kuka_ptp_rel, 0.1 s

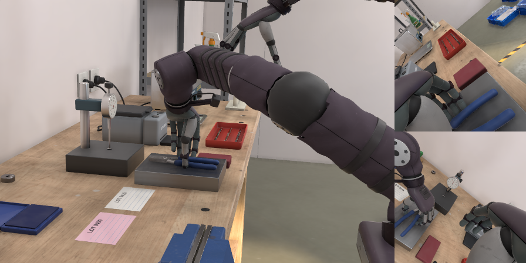R joints 9 -15 20 103 -21 58 10, 473 -299 273, 0 0 -100, 100 0 0, 114, tips 15 -24 137, 21 109 141, 4 109 141, -13 110 136, -28 111 118. L joints -5 57 54 71 -35 59 -37, 607 -172 51, 0 0 -100, 1 100 0, 44, tips 15 -10 140, 21 -70 141, 4 -69 141, -13 -65 136, -27 -64 121. Torso joints 397. Camera 396 955 409, 16 -96 -24, -98 -18 3

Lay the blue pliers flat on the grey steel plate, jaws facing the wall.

L: PTP_REL {A1 -0.10, A2 0.03, A3 0.03, A4 -0.22, A5 0.00, A6 0.16, A7 0.00}
L: GRIP(45.4)
L: SET_thumb({thumb_x 0.1, thumb_y 7.3, thumb_z 0.6})
L: SET_index({index_x 0.0, index_y -4.7, index_z 0.5})
L: SET_middle({middle_x -0.1, middle_y -3.7, middle_z 0.6})
L: SET_ring({ring_x 0.1, ring_y -2.2, ring_z 0.1})
L: SET_little({little_x 0.0, little_y -2.6, little_z 0.0})
